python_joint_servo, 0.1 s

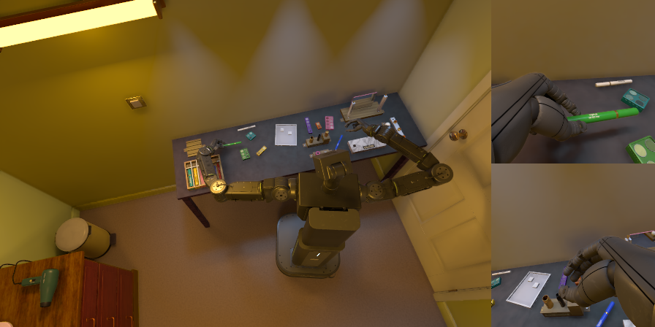R joints 102 79 -90 132 89 -35 78, 451 -139 266, 0 82 -58, 100 0 0, 14, tips 13 26 104, 20 52 105, 5 52 106, -9 33 56, -18 33 50. L joints -32 80 20 70 144 -48 -18, 453 560 62, 24 -69 -68, -94 -33 1, 2, tips 13 -28 105, 13 -49 106, 6 -37 56, -8 -35 50, -18 -34 45. Torso joints 621. Base. Camera -444 237 1586, 45 11 -89, 7 -99 -8
right.servo_j([1.779, 1.374, -1.575, 2.300, 1.557, -0.609, 1.366])
right.gripper.move(0.014)
right.move_thumb(0.013, 0.026, 0.104)
right.move_index(0.020, 0.052, 0.105)
right.move_middle(0.005, 0.052, 0.106)
right.move_ring(-0.009, 0.033, 0.056)
right.move_little(-0.018, 0.033, 0.050)
left.servo_j([-0.553, 1.398, 0.344, 1.214, 2.513, -0.843, -0.315])
left.gripper.move(0.002)
left.move_thumb(0.013, -0.028, 0.105)
left.move_index(0.013, -0.049, 0.106)
left.move_middle(0.006, -0.037, 0.056)
left.move_ring(-0.008, -0.035, 0.050)
left.move_little(-0.018, -0.034, 0.045)
torso.move(0.621)
base.move(0.000, 0.000, 0.000)

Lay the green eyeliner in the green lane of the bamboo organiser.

right.servo_j([1.778, 1.375, -1.576, 2.300, 1.555, -0.607, 1.366])
left.servo_j([-0.769, 1.239, 0.726, 1.363, 2.204, -0.802, -0.061])
left.gripper.move(0.000)
left.move_thumb(0.014, -0.035, 0.103)
left.move_index(0.014, -0.041, 0.104)
left.move_ring(-0.009, -0.035, 0.049)
